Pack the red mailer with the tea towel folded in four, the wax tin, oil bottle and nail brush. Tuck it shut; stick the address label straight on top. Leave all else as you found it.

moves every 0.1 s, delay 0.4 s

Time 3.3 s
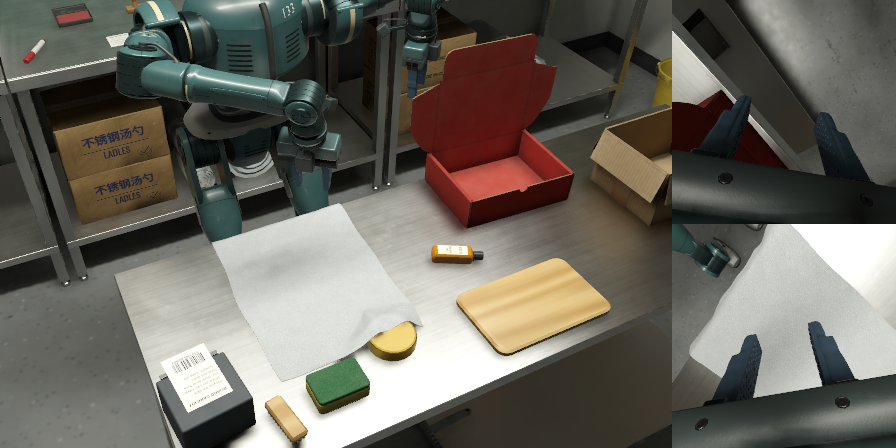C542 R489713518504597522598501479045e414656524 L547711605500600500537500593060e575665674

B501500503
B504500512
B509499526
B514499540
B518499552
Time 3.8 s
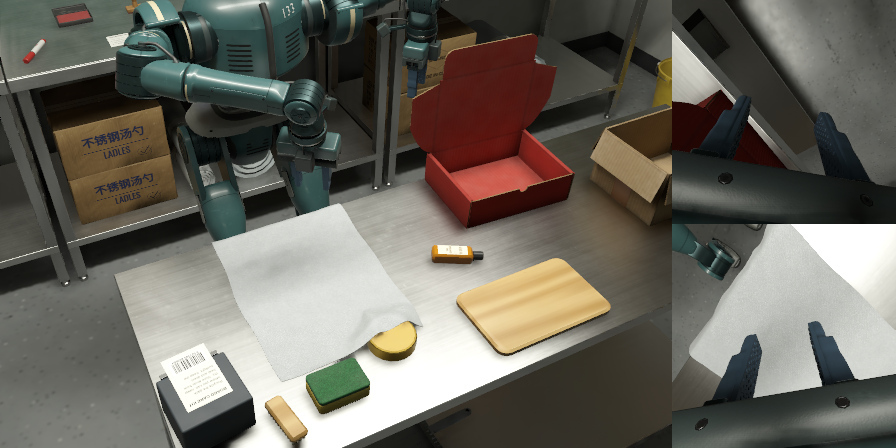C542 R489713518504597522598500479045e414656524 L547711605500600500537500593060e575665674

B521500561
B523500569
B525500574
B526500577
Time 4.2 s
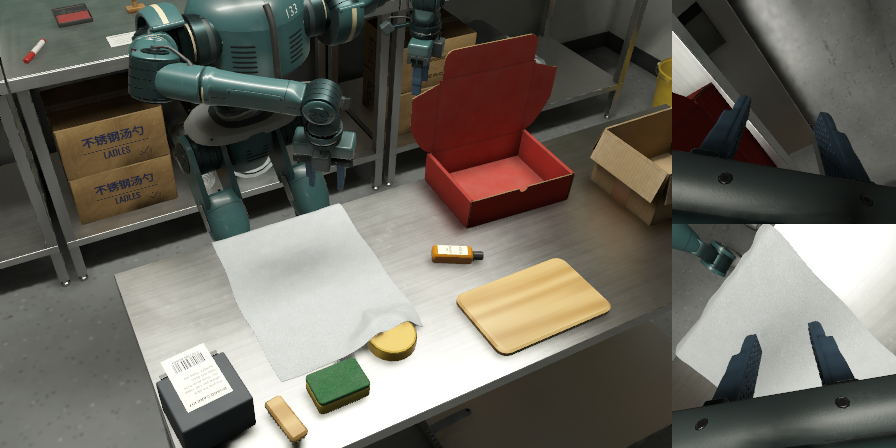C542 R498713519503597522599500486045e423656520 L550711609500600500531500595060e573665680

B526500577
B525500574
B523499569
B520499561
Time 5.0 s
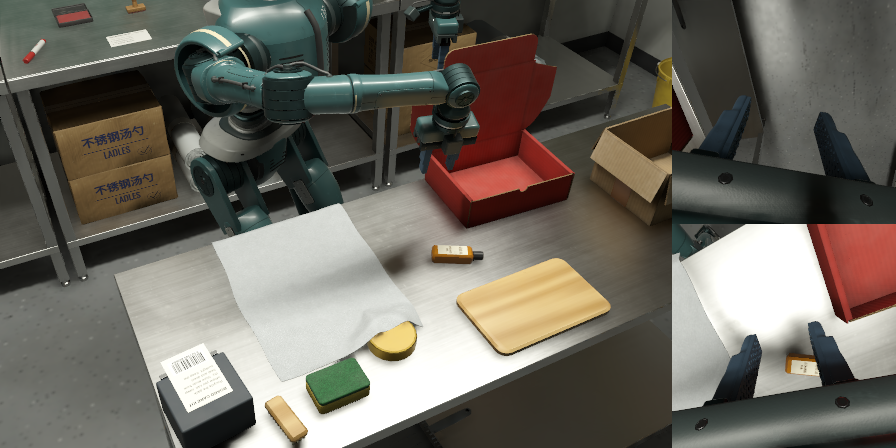C542 R553713534493597522596501527045e484656504 L564711637500600500489500599060e556665712

hold
hold
hold
hold
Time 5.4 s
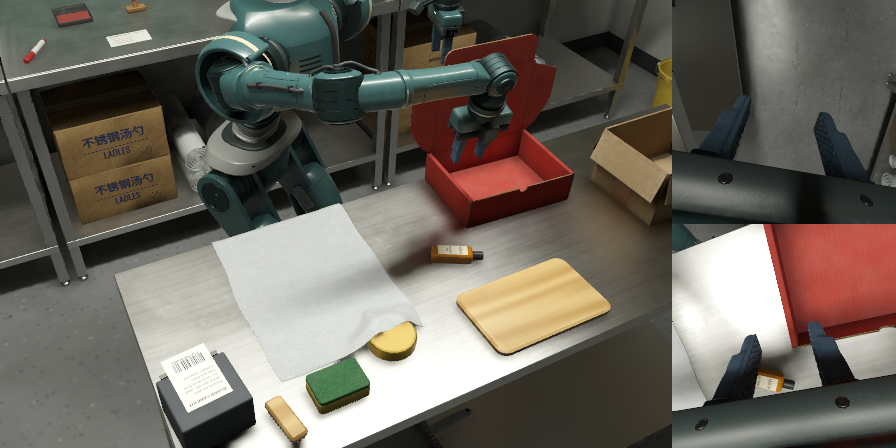C542 R567713542491597521592501539045e502656505 L565711647500600500477500597060e548665719

R500506500
R499513500
R498525499
R498534500
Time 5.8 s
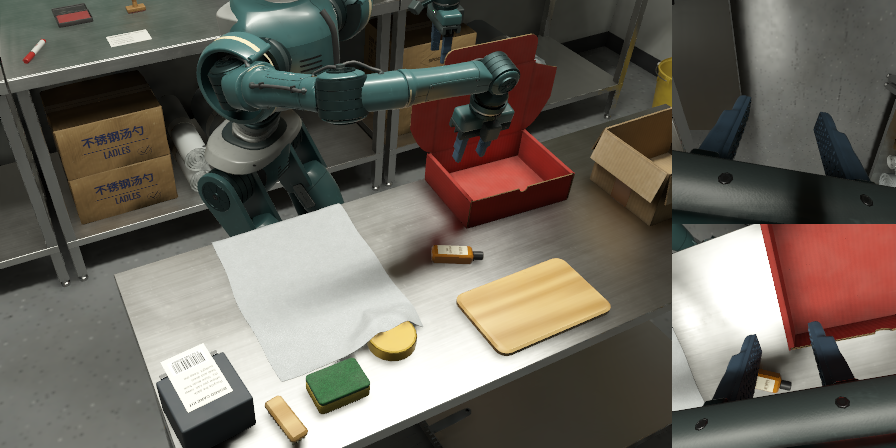C542 R568713543491597521592500539045e503656505 L565711647500600500477500597060e548665719

R498538500
R498536500500501500500
R499533500
R500530500
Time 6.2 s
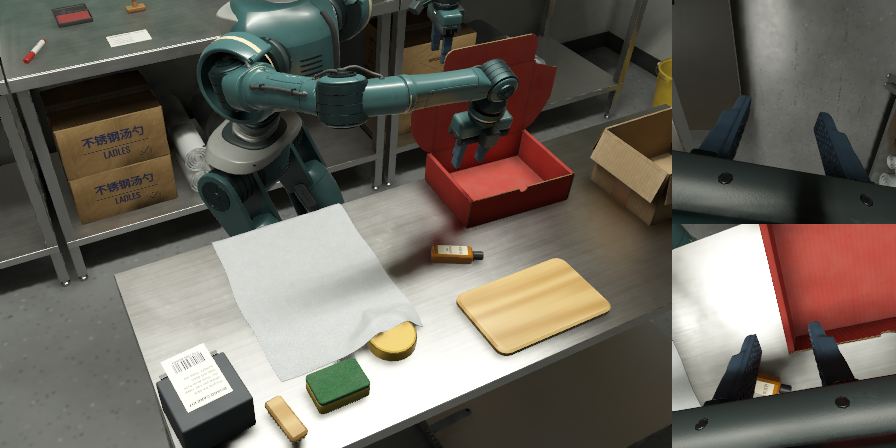C542 R567718543491597521592500539045e503658504 L565711647500600500477500597060e548665719

R500523500e503508501
R499516500
R500508500
hold
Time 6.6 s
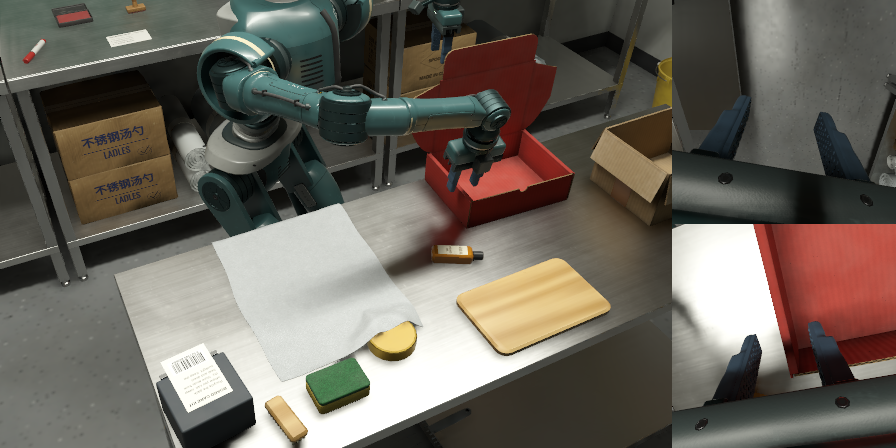C542 R567734543491597521592500539045e504666502 L565711647500600500477500597060e548665719

hold
R500499500500500500460
R500499500500500500460
R500500500500500500460
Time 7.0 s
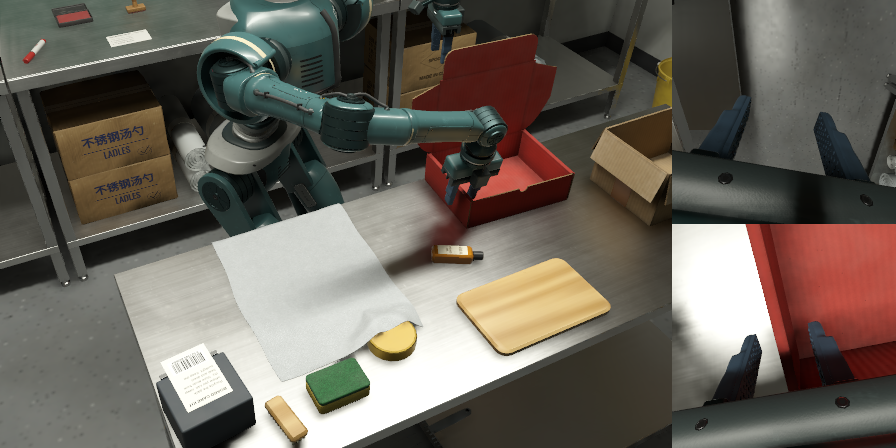C542 R566741543491597521592500539045e505669503 L565711647500600500477500597060e548665719

R500500500500500500465
hold
hold
hold
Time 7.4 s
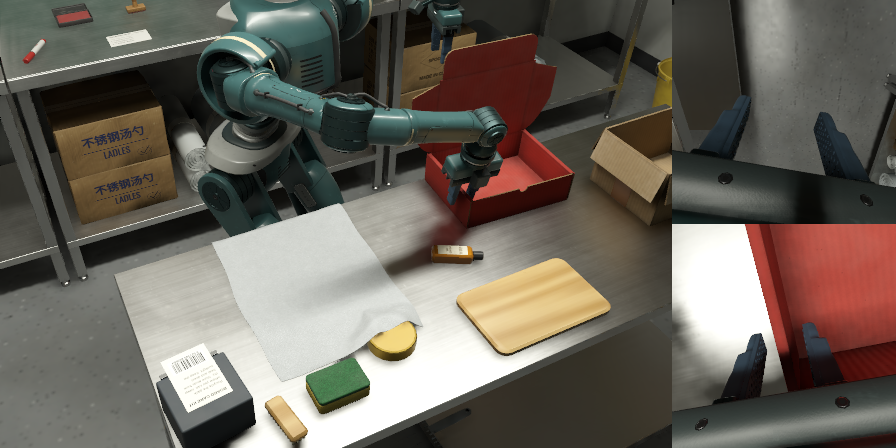C542 R567741542491597521592500539030e505669503 L565711647500600500477500597060e548665719

hold
hold
hold
R499500502500502500500
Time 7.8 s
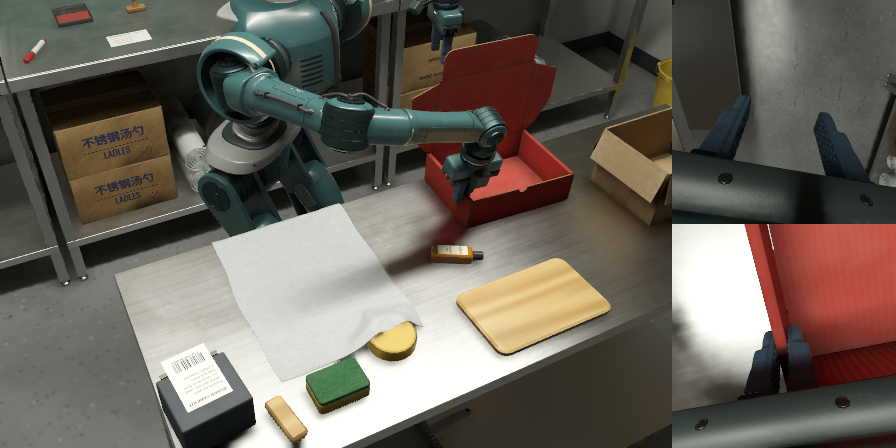C542 R567741542491597521592500539009e505669503 L565711647500600500477500597060e548665719

R497500504500505500500
R493500506500511500500
R491500509500515500500
R490500511500518500500
R491500513499519500500
R492500513499519500500
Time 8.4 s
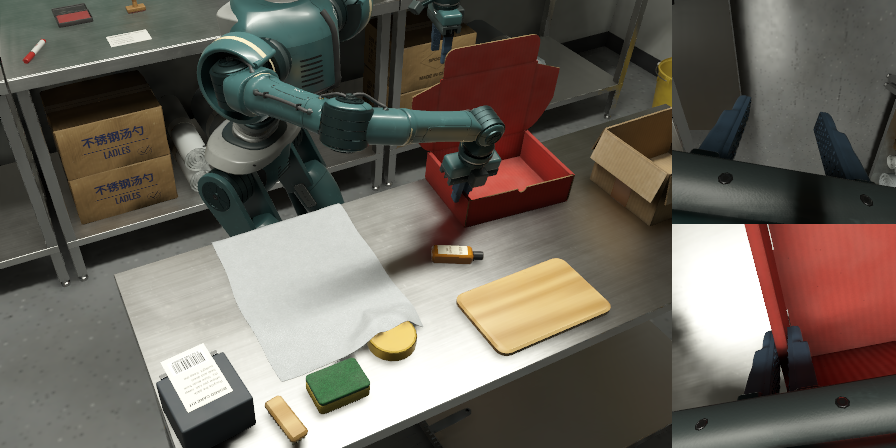C542 R566741544492597521594500534009e504668502 L565711647500600500477500597060e548665719

R493500514500519500500
R494500515500519500500e499489502
R495500516500518500500e502488505
R497500517500519501500
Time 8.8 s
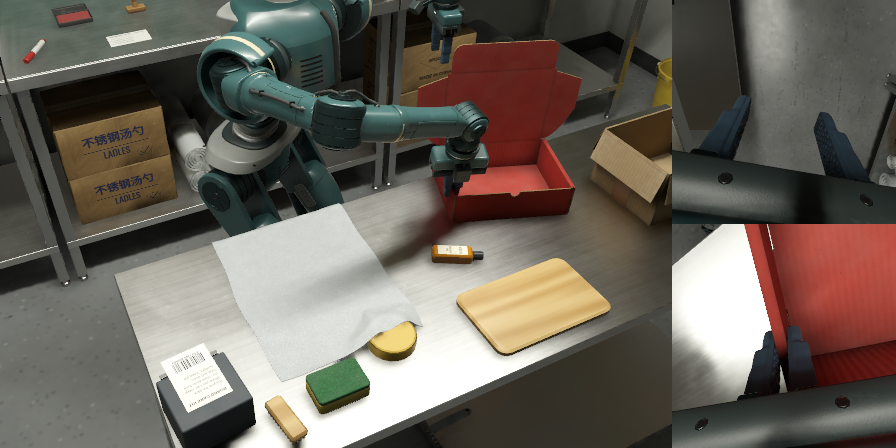C542 R562741549499597522600499508009e501666500 L565711647500600500477500597060e548665719

R499500516500519500500
R500500516500519500500
R501500517500519500500
R503500517501519500500
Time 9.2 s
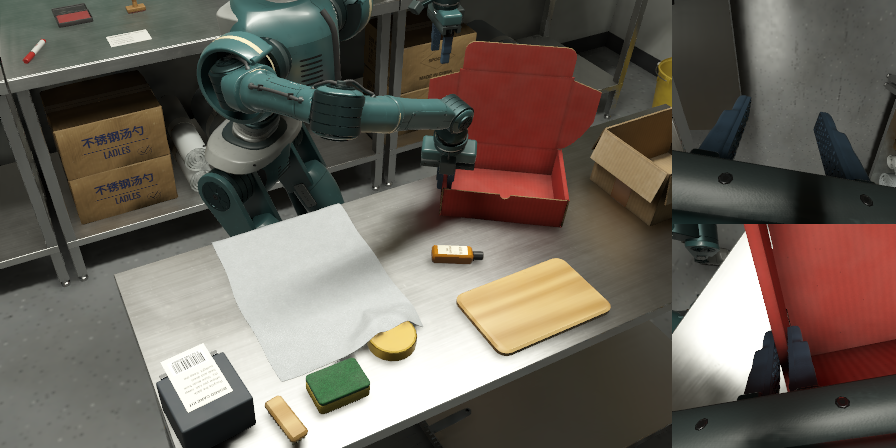C542 R559741555505597522598499481009e501661500 L565711647500600500477500597060e548665719

R504500517501519500500
R506500517500519500500e511488518
R507500517500519500500
R509500516501519500500
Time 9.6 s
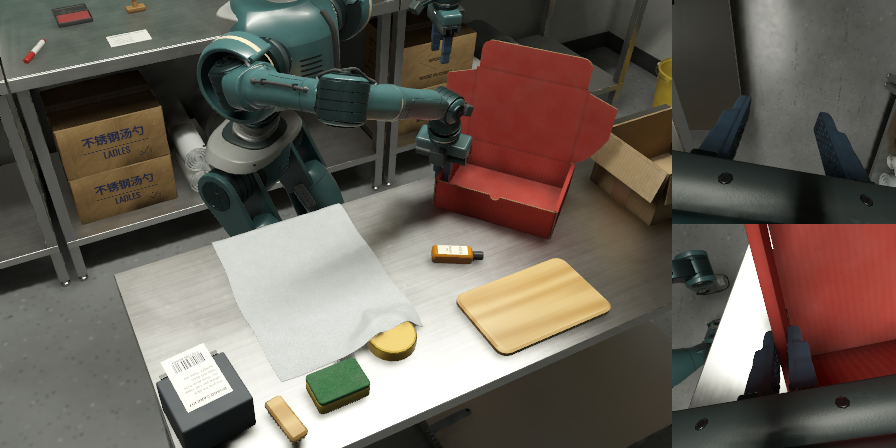C542 R559741562511597520589500454009e503658504 L565711647500600500477500597060e548665719

R510499516501519499500
R511499515500519499500
R512500515500519500500
R514500514500519500500
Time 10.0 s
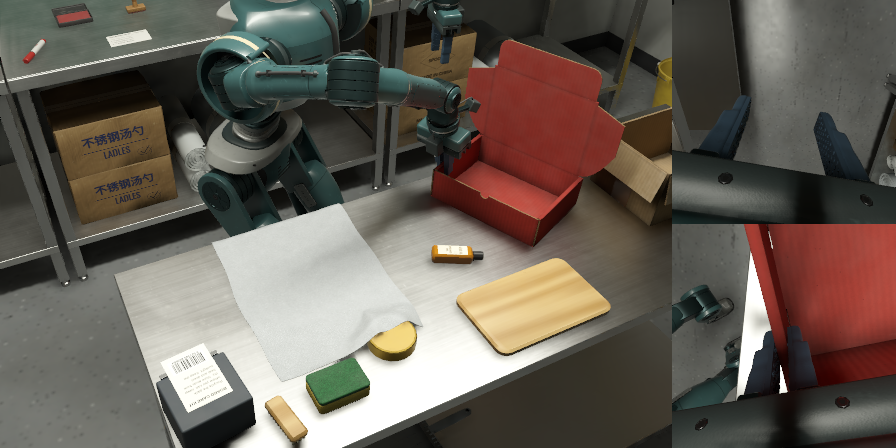C542 R562741569515598516573500431009e507653511 L565711647500600500477500597060e548665719

R515499513501518499500
R516499512501519499500
R516499511500519499500
R517500510500519500500e509498524
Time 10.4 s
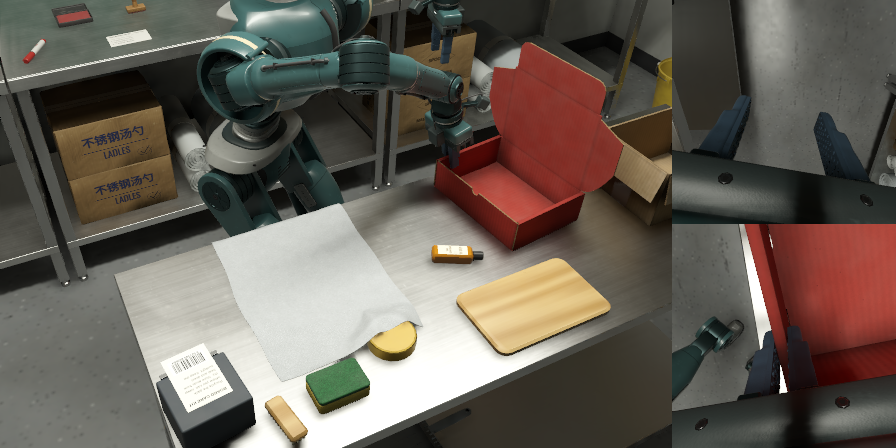C542 R566741575519598511551500414009e512651520 L565711647500600500477500597060e548665719

R518500509500518499500
R519499507500518499500
R519499506500519499500
R520500505500519500500e508511515
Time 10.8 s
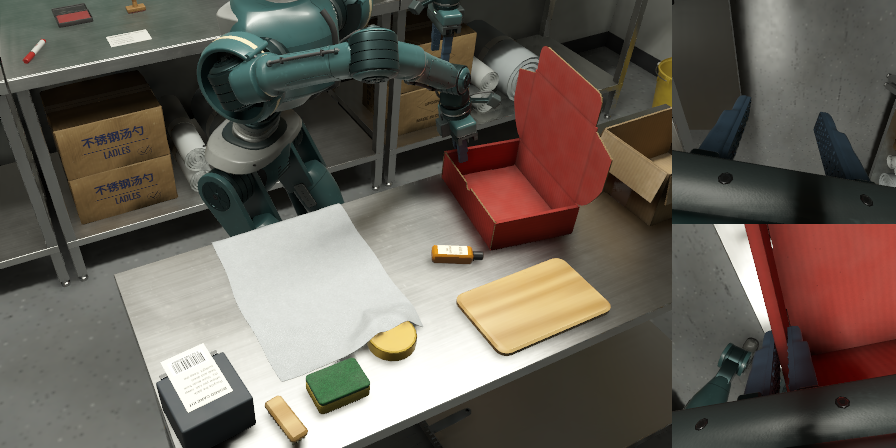C542 R573741580521598505525500403009e517650529 L565711647500600500477500597060e548665719

R520500504500518500500e509516512
R520500502500518499500e509519510
R520500500500519499500e508519510
R520500499500518499500e507520510
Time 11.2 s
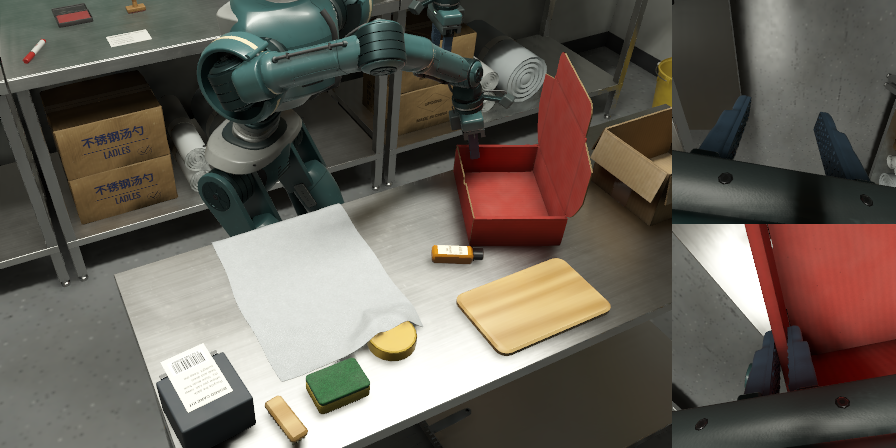C542 R581741583522598499497500400009e520651538 L565711647500600500477500597060e548665719

R519500498500517499500e507519511
R514500498500513500500e504514509
R509500499500508500500
hold
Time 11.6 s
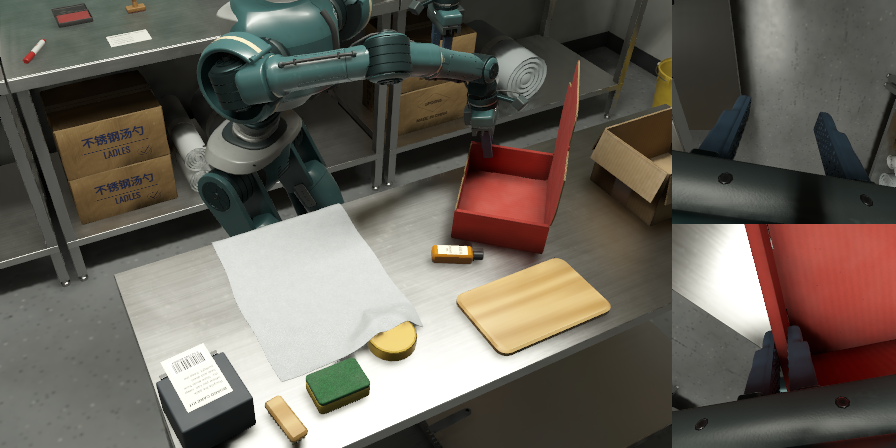C542 R590741584521598493470500405009e524659543 L565711647500600500477500597060e548665719

R501500500500501500521
hold
hold
hold
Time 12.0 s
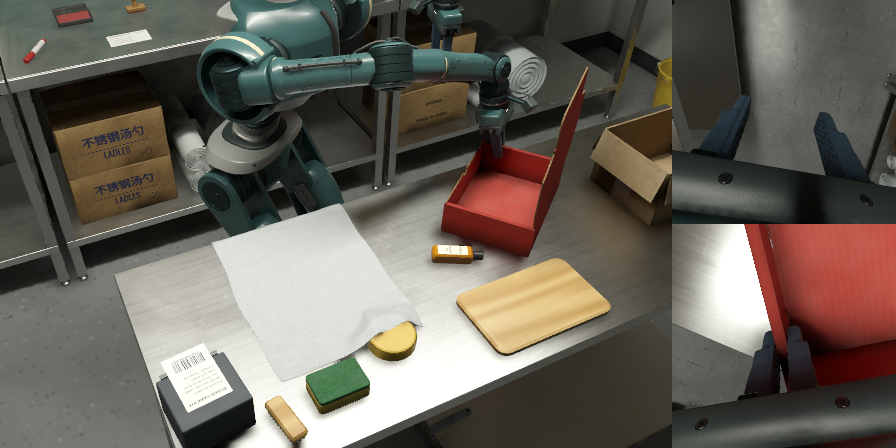C542 R595741583520598490455500411009e526665547 L565711647500600500477500597060e548665719

hold
hold
R500493500
R500484500
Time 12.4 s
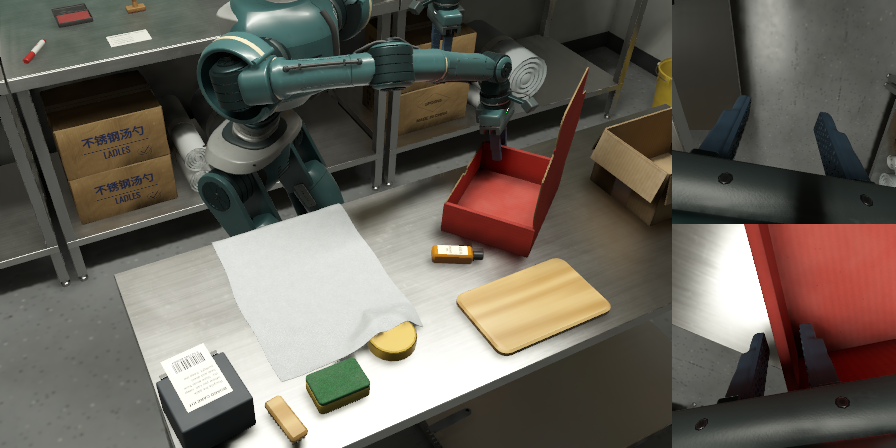C542 R595741583520598490455500411030e526665548 L565711647500600500477500597060e548665719

R500470500
R499459499500499500530
R495455492500494500500
R489459483500487500500 L500500499
R482474473500478500500 L500500492500497500500
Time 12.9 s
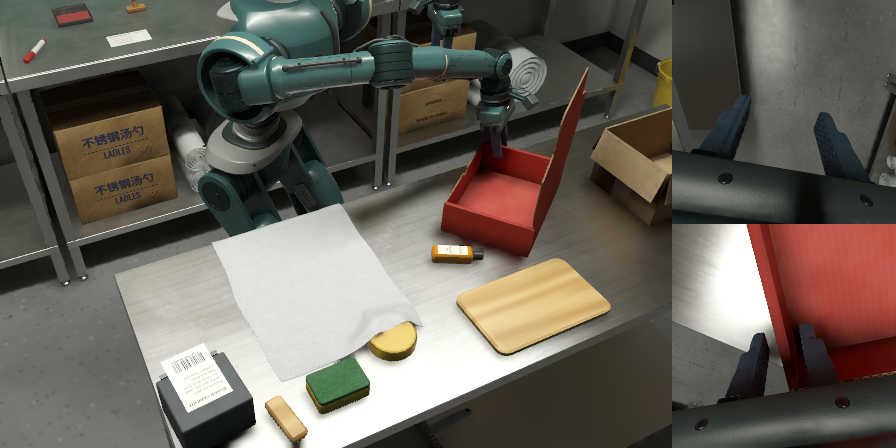C542 R595738583520597490455500411030e526663548 L565711647500600500477500597060e548665719

R477489466500472500500 L501501483499492501500
R475498463500469501500 L502503469498485502500
R475499462500469501500 L502504457497480503500
R474499462500469501500 L503504448496476504500e524468458
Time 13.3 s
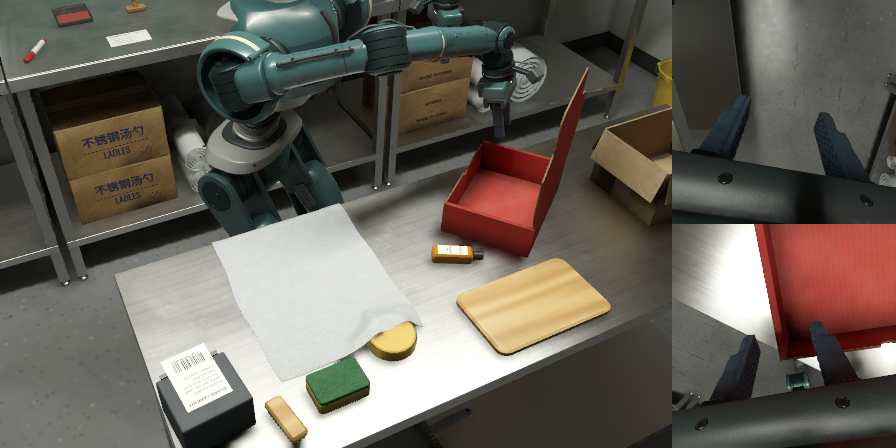C542 R593721580521597492463500407052e522653542 L565711647500600500477500597060e548665719

R474499462500469501500 L503504444496474504500e523470453
R473499462500469501500 L503504442496473504500e521475450
R473498462500469501500 L504504442496473504500e518481450
R473498462500469501500 L504504442495473503500e515486451
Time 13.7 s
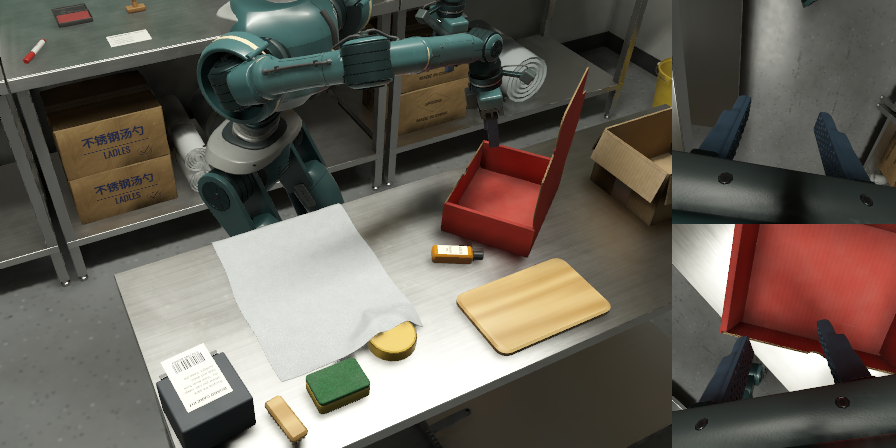C542 R583718565522597501506500400060e512650520 L566712635498600497458501591060e555656710

R473498462500469501500 L504504442495474503500e512489451
R472499462500469501500 L504504444496475504500e509492453
R472499462500469501500 L504503449496477503500e506495457
R474498464500470501500 L503502462497482502500e503497469
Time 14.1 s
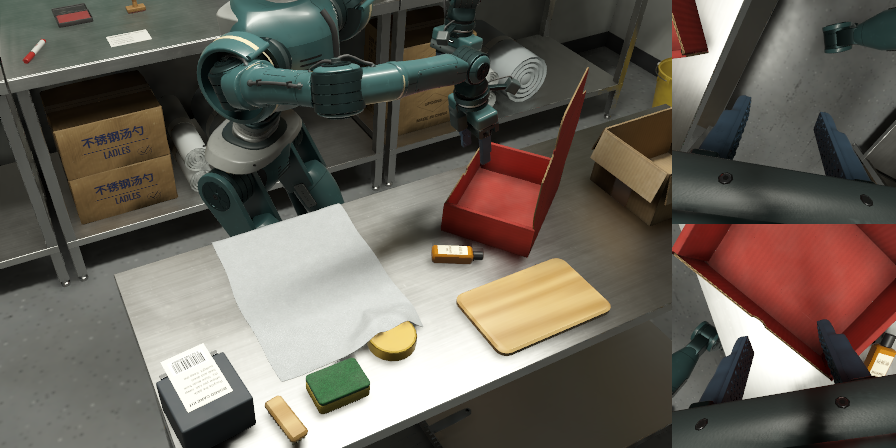C542 R572717549519598510549500413060e499653502 L567713611494599491427502569060e564645690

R476498468499473501500 L502501476497489501500e501498481
R482499477499480500500 L501501489498495501500
R489499485500487500500 L501500497499498500500
R495500493500493501500
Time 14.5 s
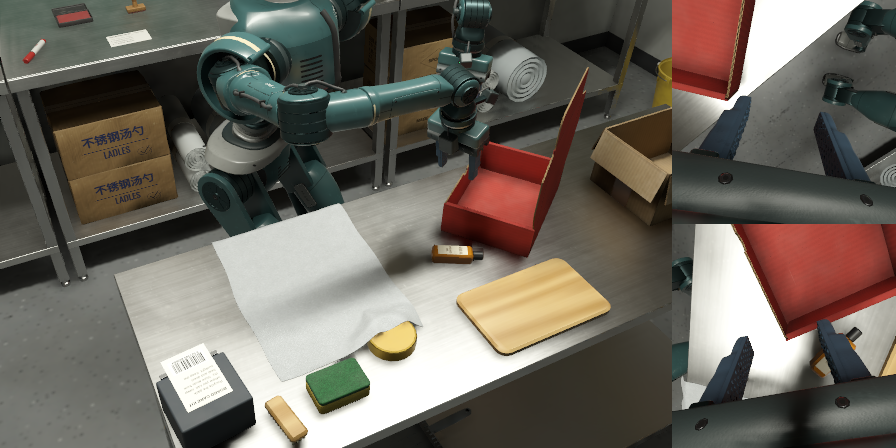C542 R560716533512598518582500443060e486659491 L569715588493598483408500538060e568641669

hold
R500500500500500500500
hold
B500500499
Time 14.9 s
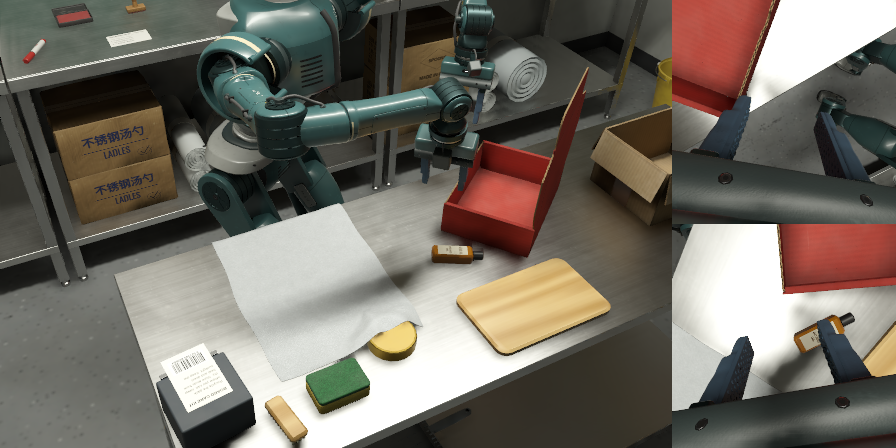C542 R553716523507598520595500470060e478661487 L570716581494598480404500528060e569641664

B500500494
B500500485
B500500473
R500500500 B500500462
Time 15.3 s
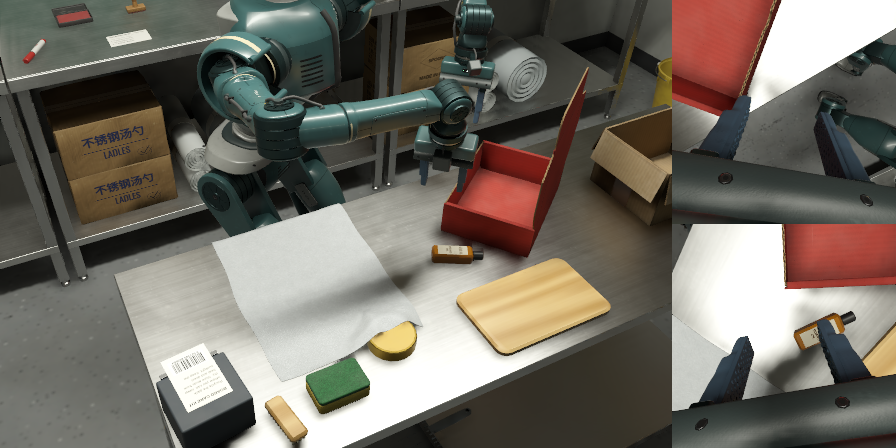C542 R552716522506598520596500472060e478662486 L570716581494598480404500528060e569641664

B500500452
B500500443
B500500435
B500500429
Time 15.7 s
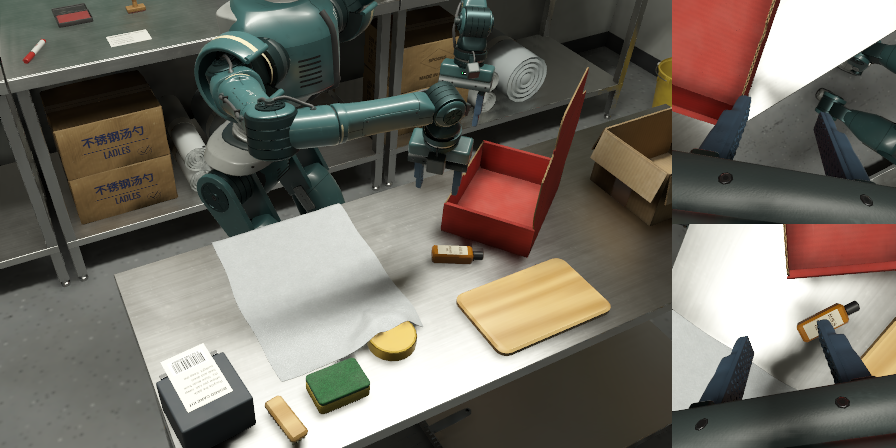C542 R548716518507598520595500468060e473661486 L568715577493598480405500532060e571641660

B500500425
B500500421
B500500419
B500500419
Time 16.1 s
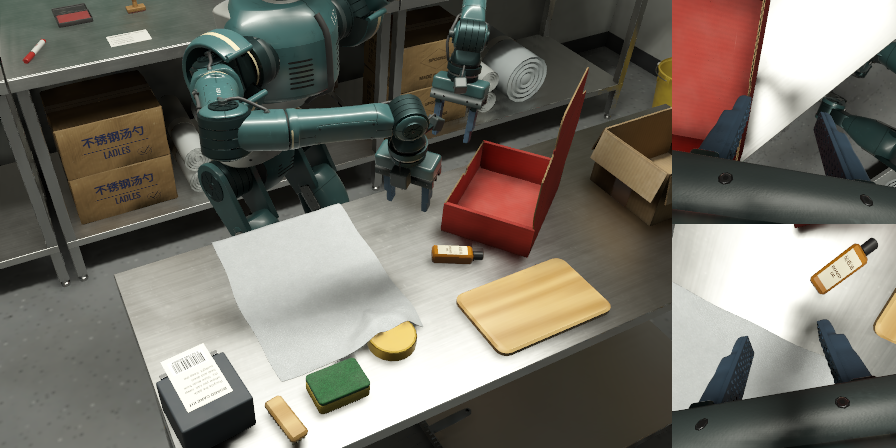C542 R529716504510598518587500451060e445661487 L560715558490598482413500550060e578641636

B500500421
B500500424
B500500429
B500500435
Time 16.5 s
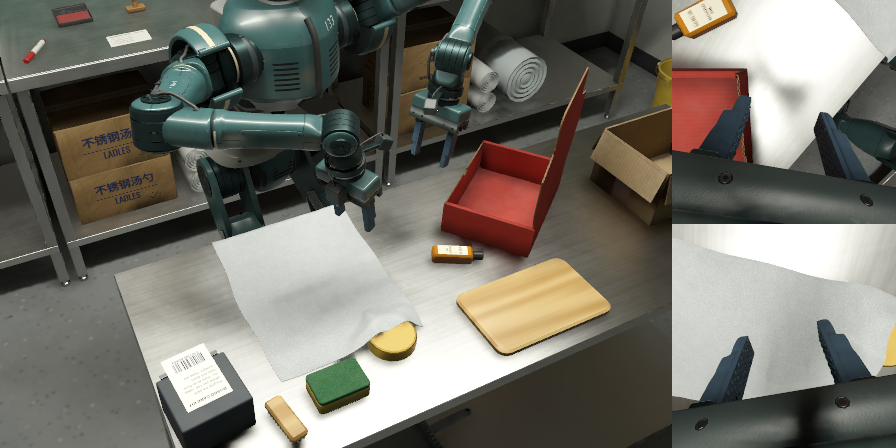C542 R505716494514598516575500434060e423661493 L547716540486598484425500566060e580641616

B500500443
B500500452
B500500462
B500500472
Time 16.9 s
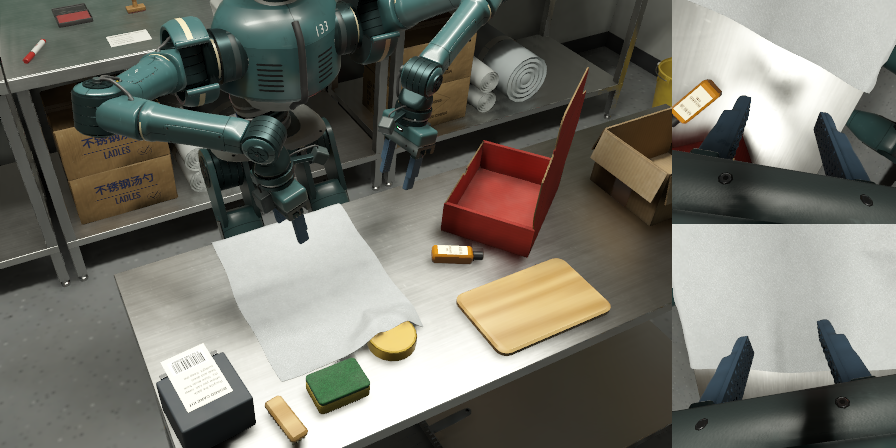C542 R478716488517598512558500419060e397662505 L528716524483598488442500581060e578641590

B500500483
hold
hold
hold
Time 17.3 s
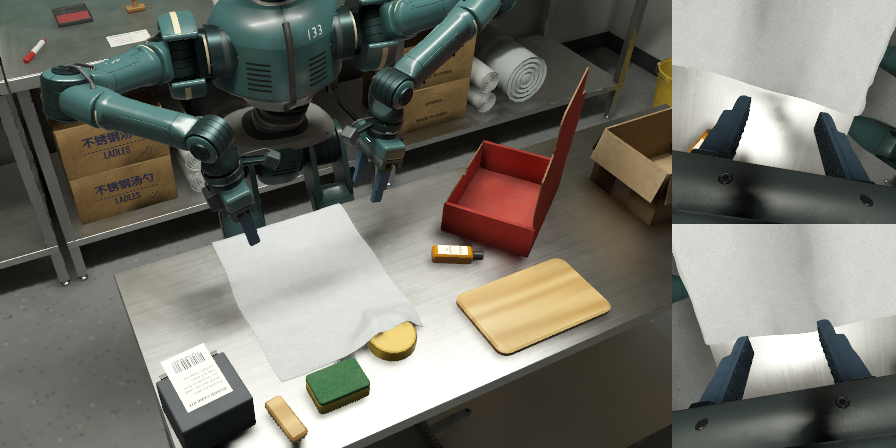C542 R459716487519598510546500411060e382662516 L514715515482598490454500589060e573641573

hold
hold
R501506498 L501506498
R502513496 L502513496
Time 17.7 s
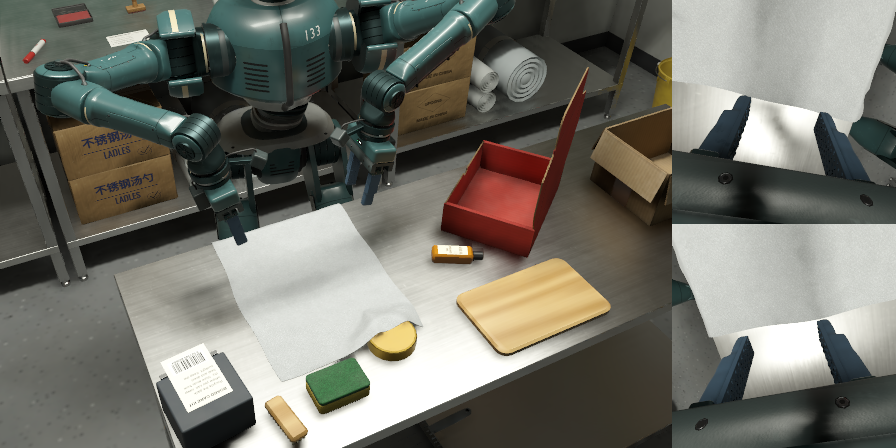C542 R455716487519598509543500410060e379661519 L511715514481598491457500590060e572641570

R504525492 L504525493
R506535488500499500500 L506535490500499500500
R509543486 L507543487
R509546485 L508545486500499500500
R507542487 L507541489e496519486
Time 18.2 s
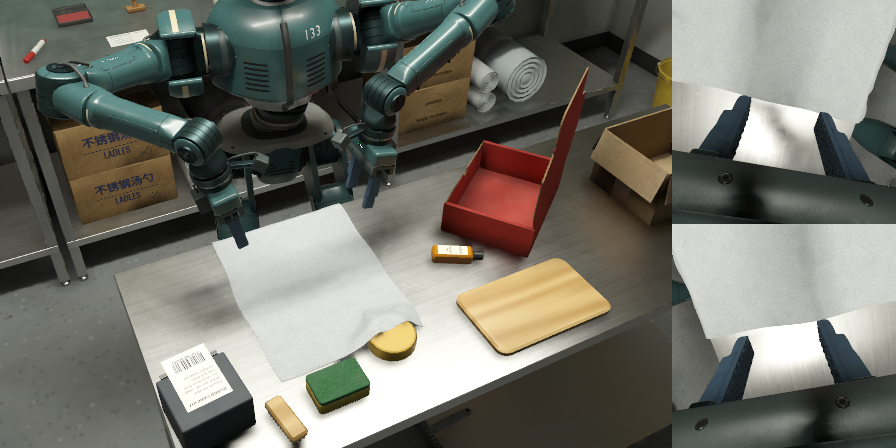C542 R456718487519598509543500410060e380663518 L512718513481598491457500590060e572642569

R504535490 L505534492
R502528495 L502528495e499519491
R501525498 L501525498e503522494
R501520499500499500500 L500520499e503518496
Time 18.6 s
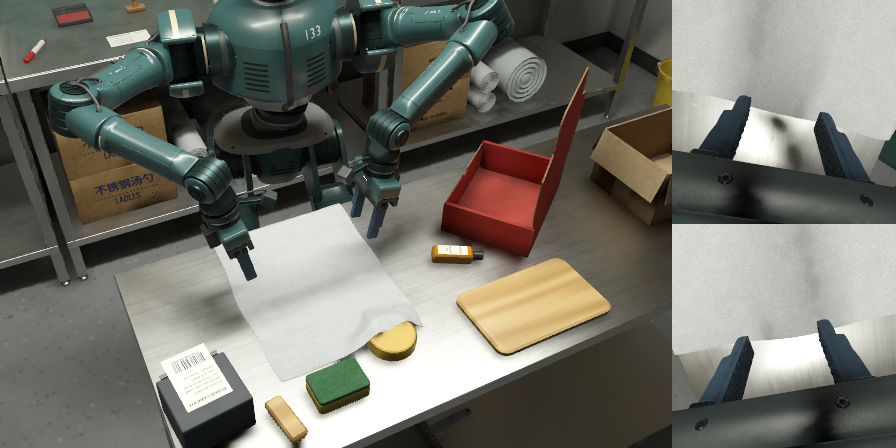C542 R459735481519598510544500410060e385670514 L514735508481598491456500590060e572651563

R500515500 L500515500e501511497
R500508500 L500508500e499504498
R500503500
hold
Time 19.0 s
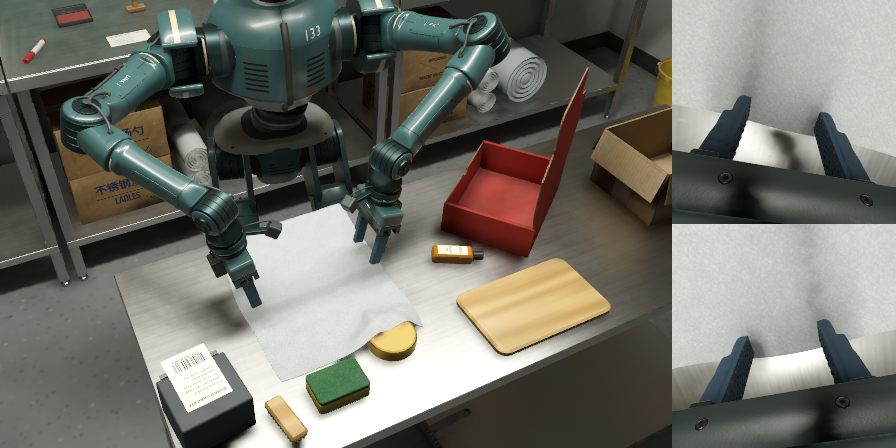C542 R460748478519598509544500410060e389677513 L516748506482598491456500590060e571659559

hold
L500501500
R500502500 L500502500
R500503500 L500503500
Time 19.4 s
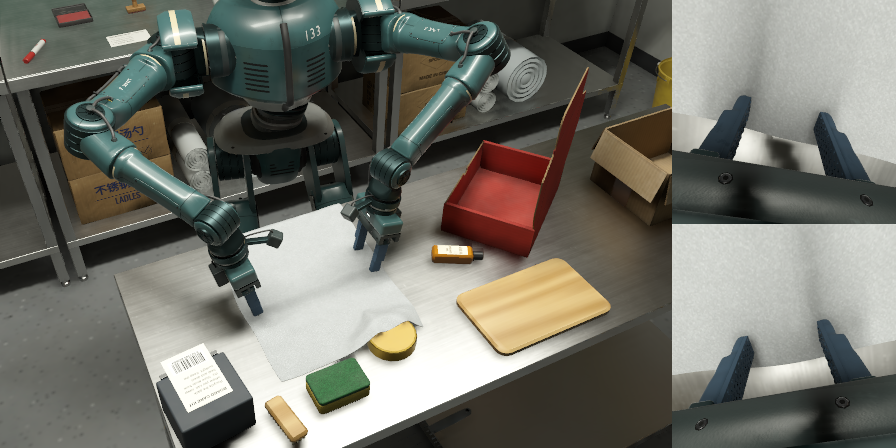C542 R460752478519598510545500411060e389679512 L516752506481598491456500590060e571662558

R500504500 L500504500
R500505500
hold
R499505500500500501490 L500504500501500500490
R499504500501500501490 L500503500501500500490
R500504500501500500490 L500504500501500500490
R500504501501500500490 L500504501501500500490
